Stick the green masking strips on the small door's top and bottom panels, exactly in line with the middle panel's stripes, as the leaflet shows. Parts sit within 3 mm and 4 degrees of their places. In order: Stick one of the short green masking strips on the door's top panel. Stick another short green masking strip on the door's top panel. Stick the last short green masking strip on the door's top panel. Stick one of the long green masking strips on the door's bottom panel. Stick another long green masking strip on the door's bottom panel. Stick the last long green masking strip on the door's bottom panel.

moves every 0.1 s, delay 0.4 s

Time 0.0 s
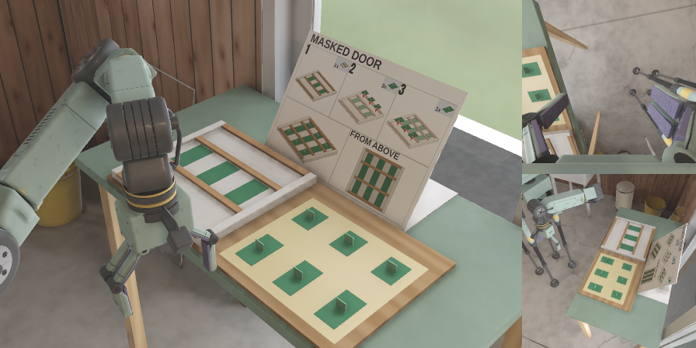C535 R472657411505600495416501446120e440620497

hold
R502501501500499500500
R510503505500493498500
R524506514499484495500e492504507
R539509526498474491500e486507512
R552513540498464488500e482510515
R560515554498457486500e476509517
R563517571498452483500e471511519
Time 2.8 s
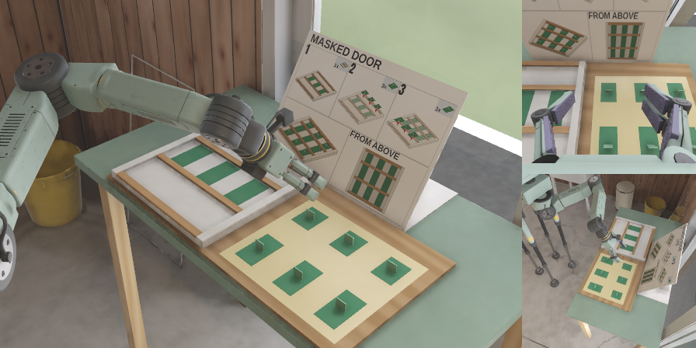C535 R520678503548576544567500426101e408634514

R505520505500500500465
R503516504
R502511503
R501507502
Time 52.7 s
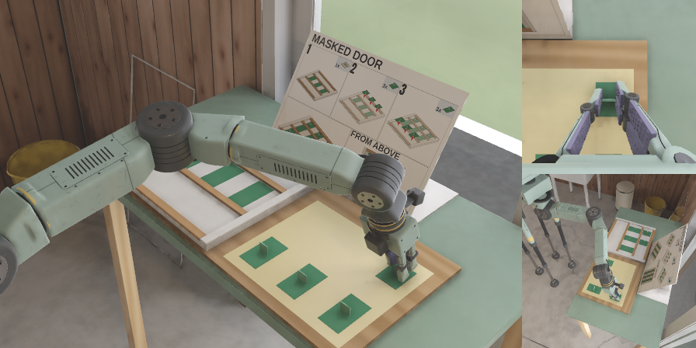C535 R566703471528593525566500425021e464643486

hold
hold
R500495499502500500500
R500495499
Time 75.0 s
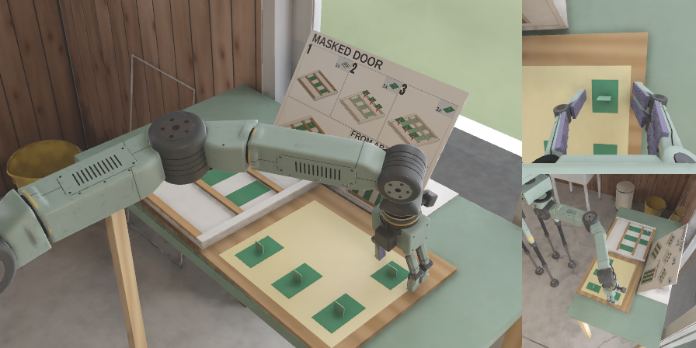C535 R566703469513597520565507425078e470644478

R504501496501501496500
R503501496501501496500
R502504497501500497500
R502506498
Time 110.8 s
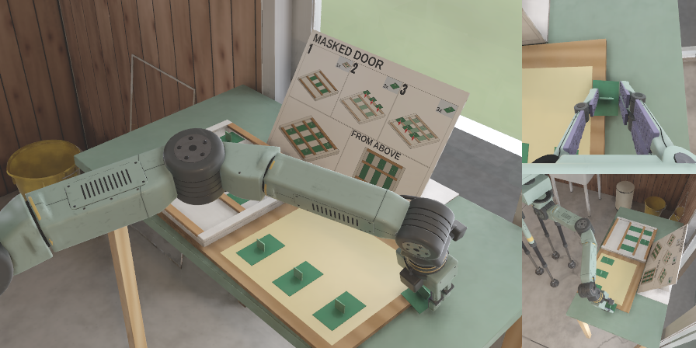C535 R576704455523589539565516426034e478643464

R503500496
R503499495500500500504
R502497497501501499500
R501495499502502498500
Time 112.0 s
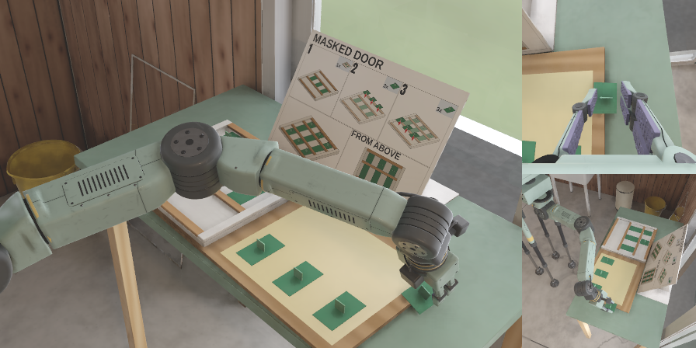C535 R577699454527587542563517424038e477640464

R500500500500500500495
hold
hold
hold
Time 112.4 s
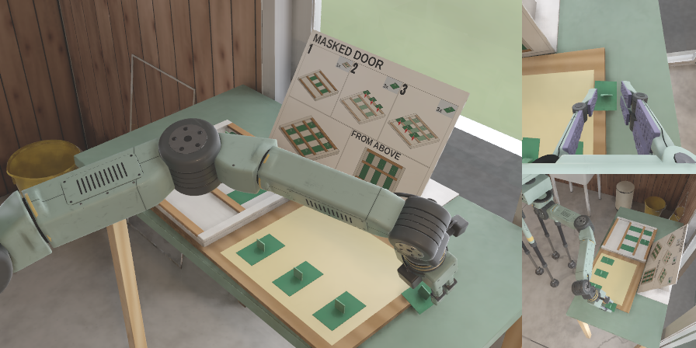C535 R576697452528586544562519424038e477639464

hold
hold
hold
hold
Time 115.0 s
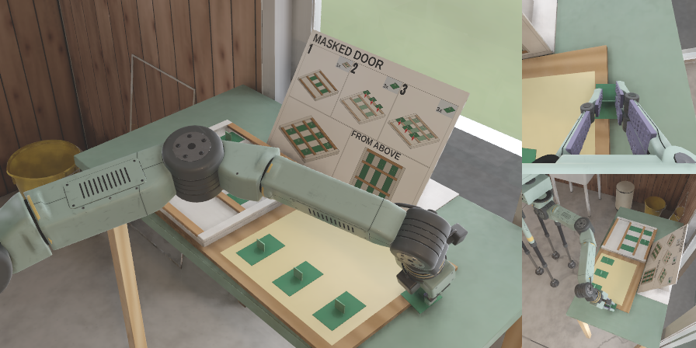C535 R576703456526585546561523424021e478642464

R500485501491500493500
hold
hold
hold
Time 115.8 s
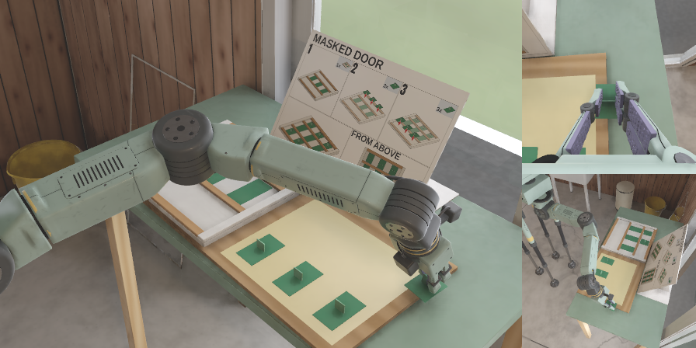C535 R576696456533587537562510422021e474639470

R472484543499499499500
R470489545
R470493545498499500500
R470495544499499500500
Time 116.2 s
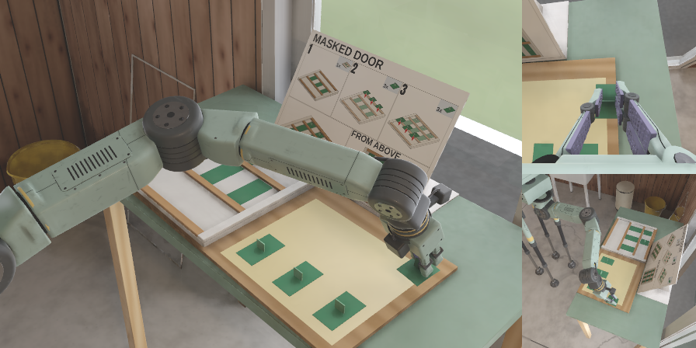C535 R573690460534587536562508422021e470635475

R471497544499499499500
R470498546
R470499546499499500500
R470500545499499500500
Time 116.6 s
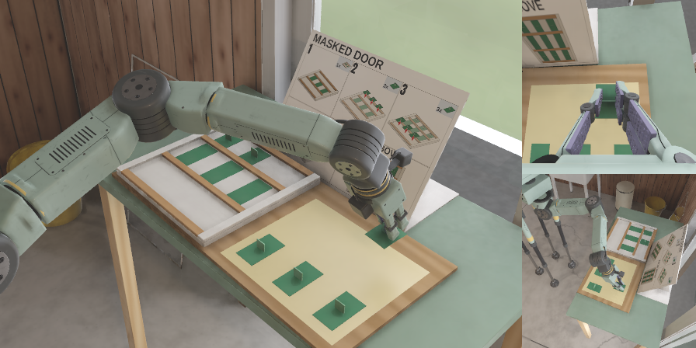C535 R560685480535587535563506423021e456631490

R470501545499499499500
R470502544
R470503545499499499500
R470505545
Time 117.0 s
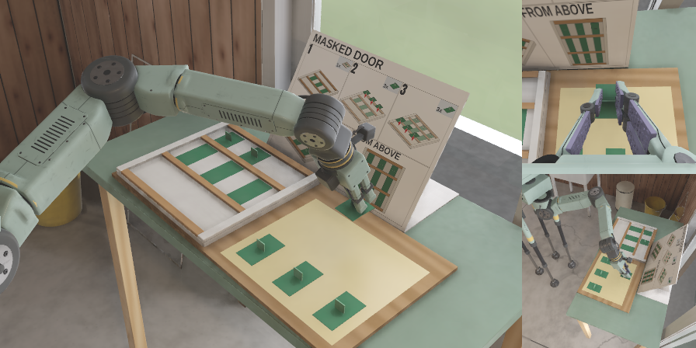C535 R547684499536587535564504423021e440630501

R471506544499499500500
R470507544499499500500
R470509545499499499500
R471512543
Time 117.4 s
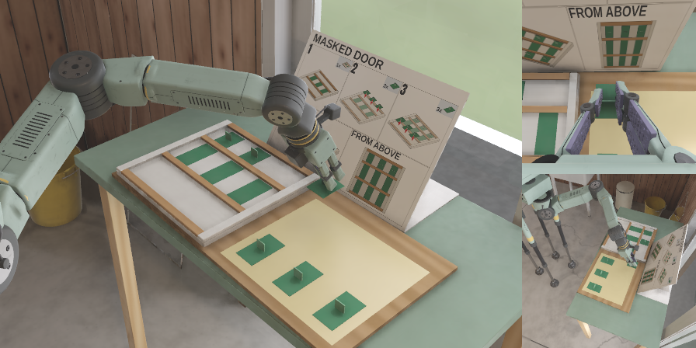C535 R535685517537587534565502424021e425631509

R475514537
R480515529
R488514518
R494512510
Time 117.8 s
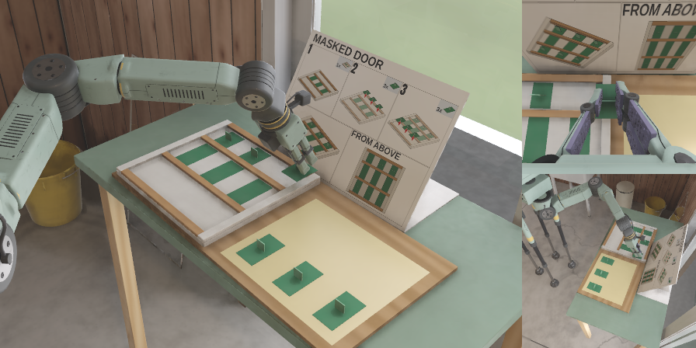C535 R523688535537587533566500425021e411634514

R497508504
R499504502
R500501500
hold
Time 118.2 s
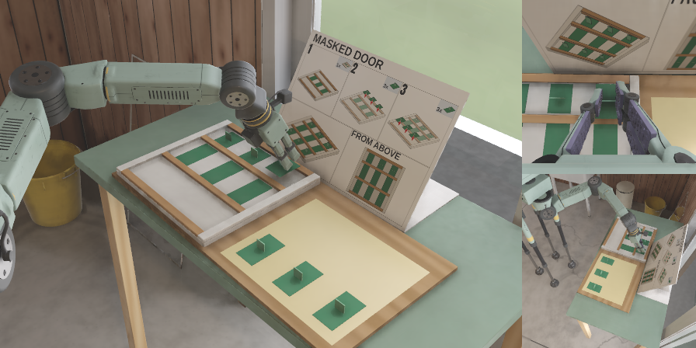C535 R516694546537587533566500425021e403638516

hold
hold
hold
hold
hold
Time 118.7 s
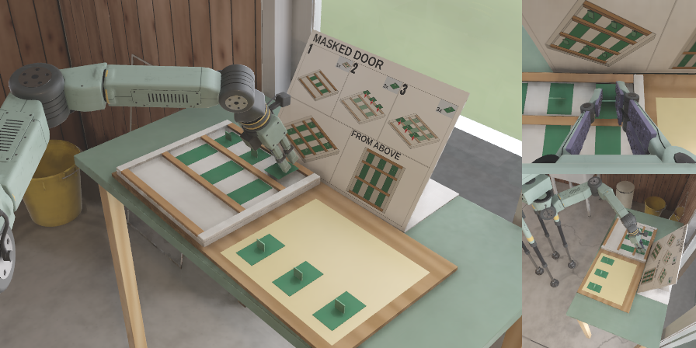C535 R515695546537587533566500425021e402640516

hold
R501502501499501499500
R502504502499502499500
R501507502
R501509500
R500508500
R500506500500500500510
R500504500
R500503500
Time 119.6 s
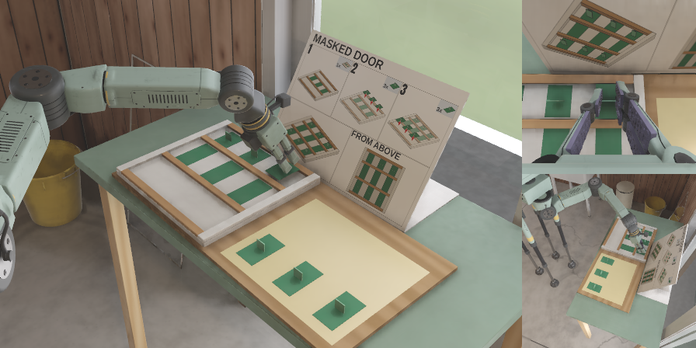C535 R515696547539587532565499424021e402641516

R500503500
R500503500
R500503500500500500491
R500504500
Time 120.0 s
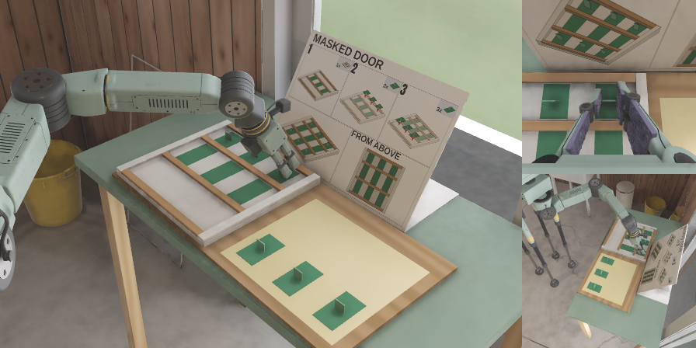C535 R515699547539587532565499424023e402642517

hold
hold
R500504500500500501490
R500504500500500501490
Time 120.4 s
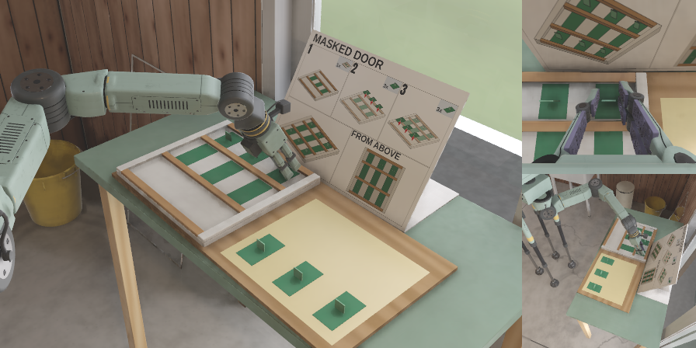C535 R516700547539586532565499424030e402643517

hold
hold
hold
hold
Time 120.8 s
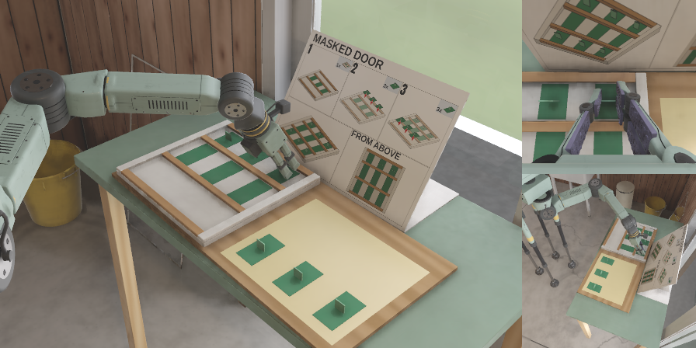C535 R516700547539586532565499424022e402643517

R500501500501500501504
R500498499
hold
hold
hold
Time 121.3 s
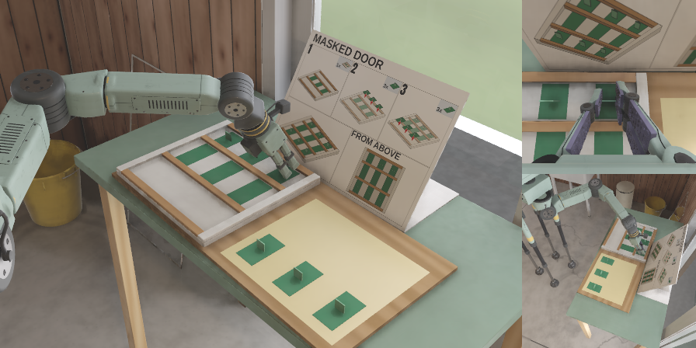C535 R516700547539586532565499424021e402643517

R500499500500500500500
hold
hold
hold
R500499500500500500512
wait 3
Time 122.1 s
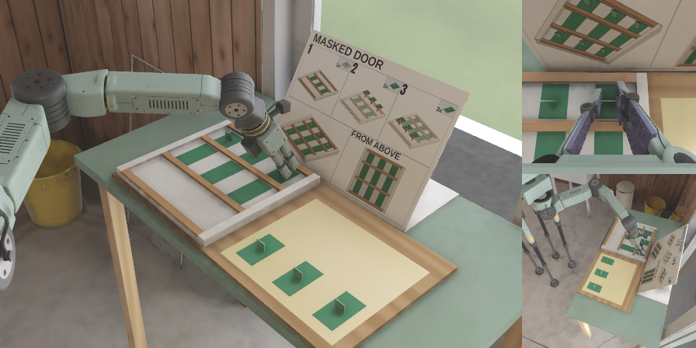C535 R516700547539587532565499424021e402643517

R500501500
hold
R499497499
R499487497499500502500
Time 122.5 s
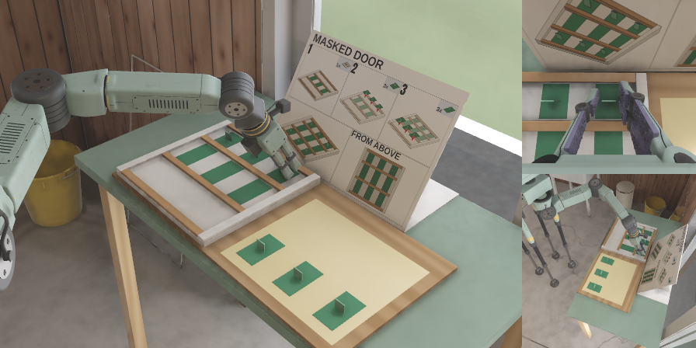C535 R516700547539587532565499424032e402642517

R497477490
R494470477498500502500
R490471465498500502500
R487476454498500503500
R485484448498500503500
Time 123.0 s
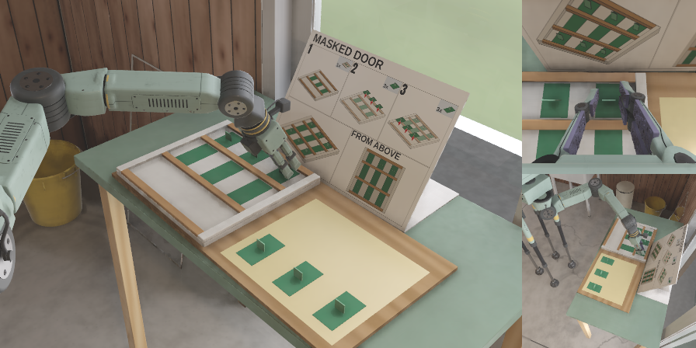C535 R515698547538587531565499424033e402641517

R485492445498500503500
R485496443498499503500
R485502445498499503500e500495498
R485506443497500503500e503509503
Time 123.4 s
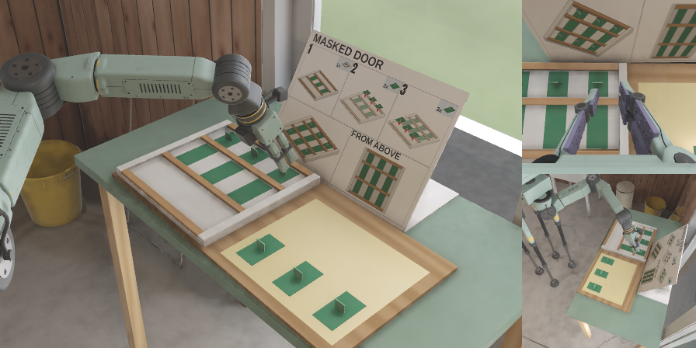C535 R513687536536588530565499424033e399633515

R486511445497500502500e507510503
R488514449497500502500e511503500
R492518458498500503500e514501500
R495520470498500503500
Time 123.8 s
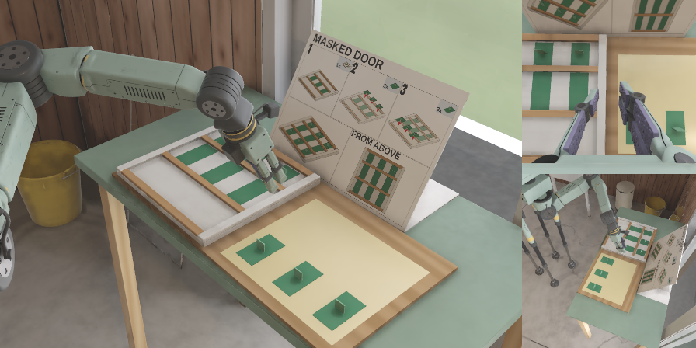C535 R506684514533590528566500424033e397627513

R498519482
R500514492
R501508498
R501504500
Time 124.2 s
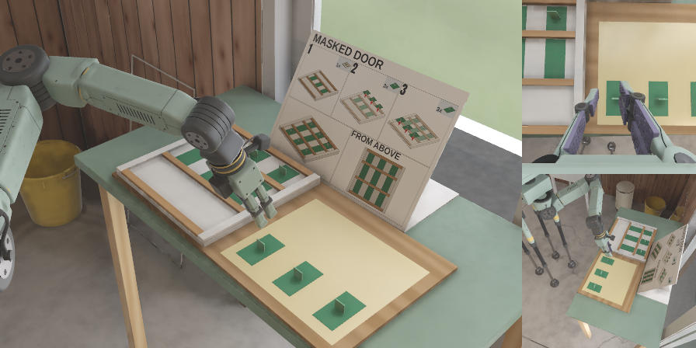C535 R501689491530592526566500425033e401630514

hold
hold
hold
hold
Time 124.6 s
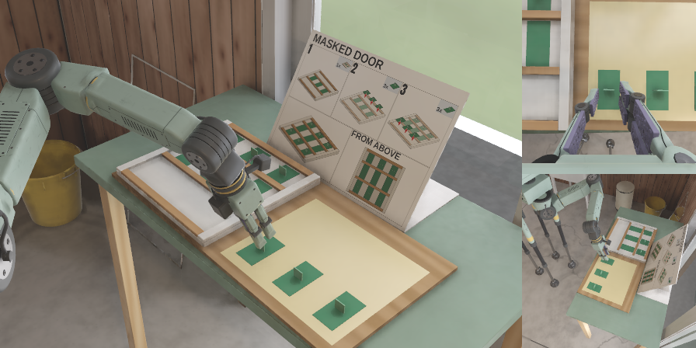C535 R500695486528593525566500425033e404632514

hold
R505512504
R510523508500501500500
R509522507
R504512504
R501504501
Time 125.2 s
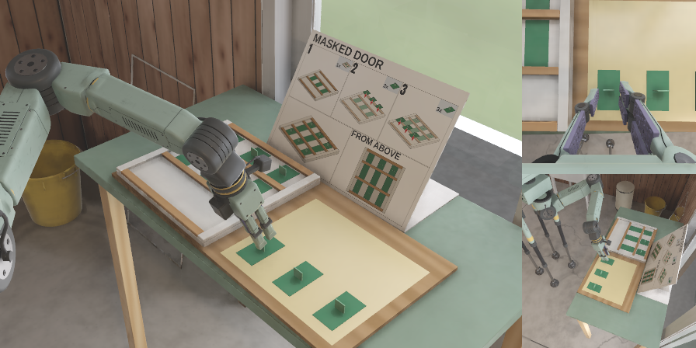C535 R501696486528593524566500425033e404632514

hold
hold
R500500501500500500467
hold
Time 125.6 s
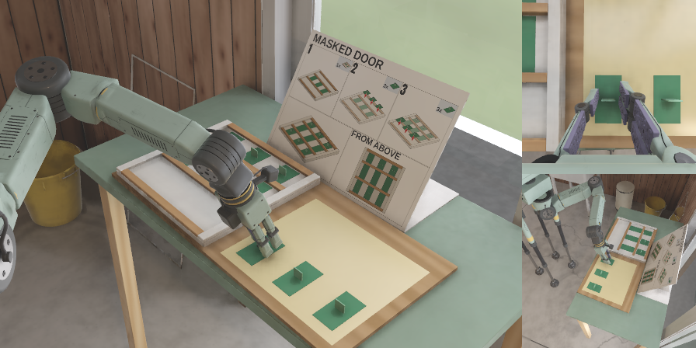C535 R504703488528593524565500424033e406636515

hold
hold
hold
R500500499
hold
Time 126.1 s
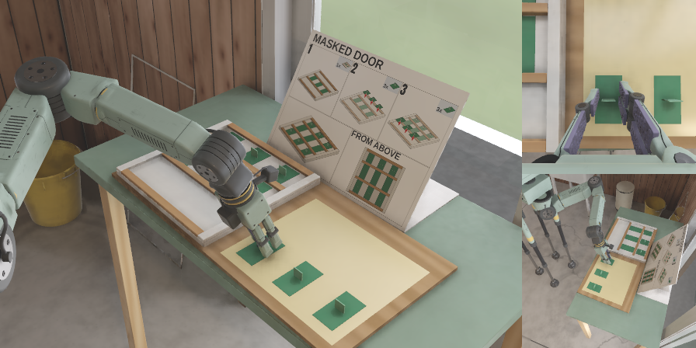C535 R504703488528593524565500424032e406636515

hold
R505500493
R510500488501500501500
R514500483506500505500
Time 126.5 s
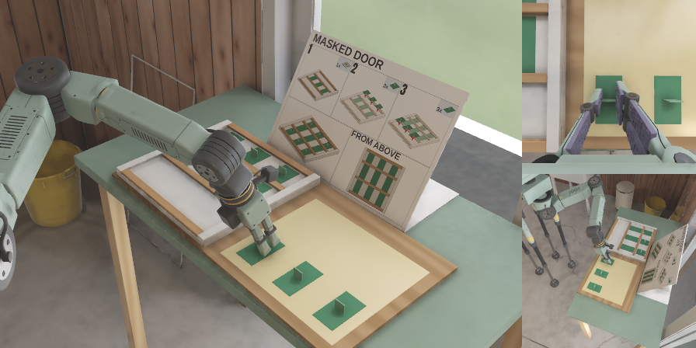C535 R504703489528593524565500424021e406636515

R514498483512501510500
R511493486512501510500
R507490490509501507500
R503489495505501503500
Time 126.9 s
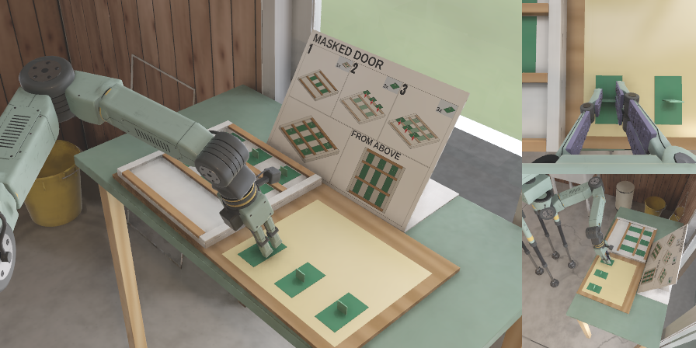C535 R505703487527593525566502425021e409636515

R501490498503501501500
hold
hold
hold
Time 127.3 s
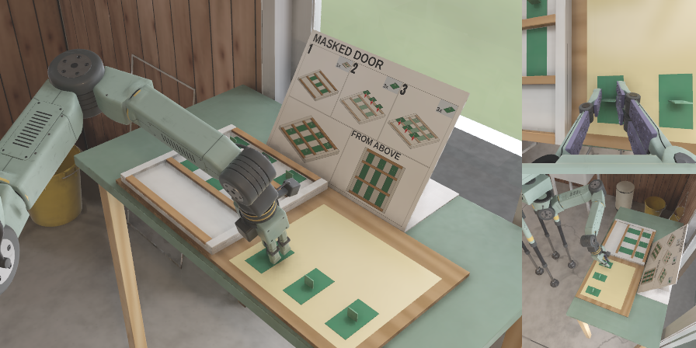C535 R509702483516591538564519426024e423630509

hold
hold
hold
R497498502496500497500
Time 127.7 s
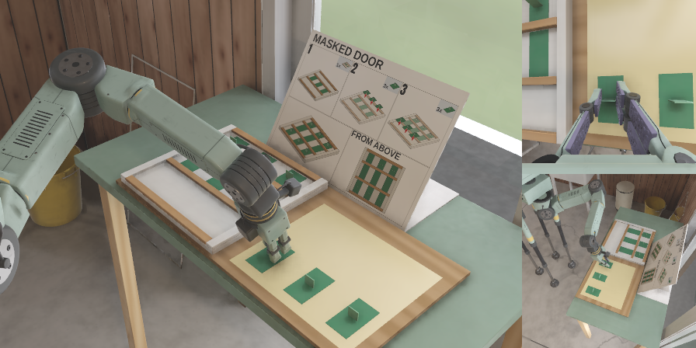C535 R509702483516591538564520426023e424629509

R494501505492500493500
R490501509490500491500
R487502513491500493500
R485502516494499496500
R486502516
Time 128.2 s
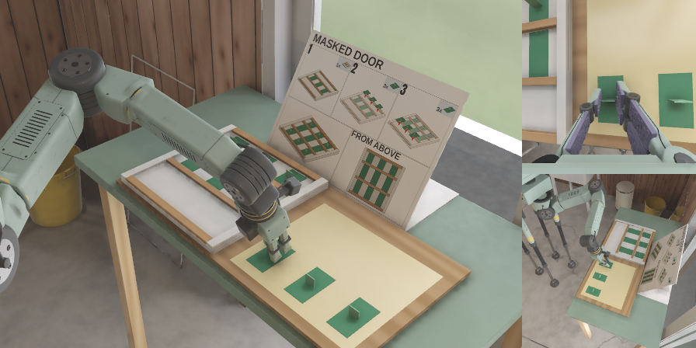C535 R509702483518592536564517425023e423630510

R489502513
R492502509500499502512
R495502505499499504500
R499503501497499506500
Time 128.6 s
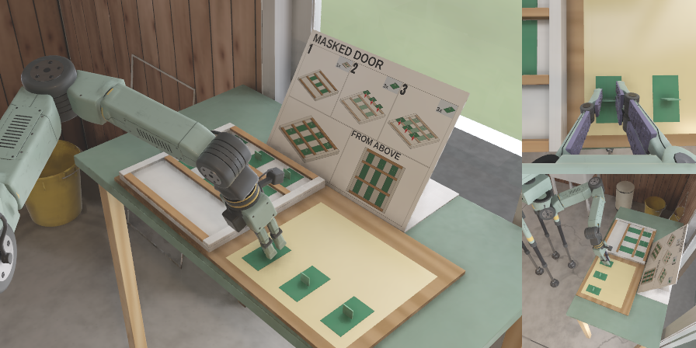C535 R506702485529592524564500423021e408635515

R502503498496499506500
R503503497496500506500
R502501498497500504500
hold
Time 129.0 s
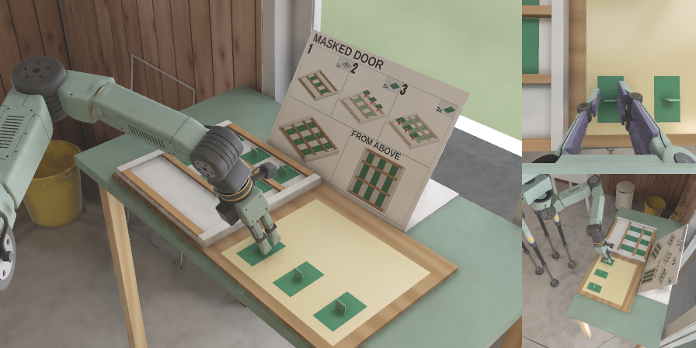C535 R503702489528593523565499424032e405636515

hold
hold
hold
R501499496506500505503
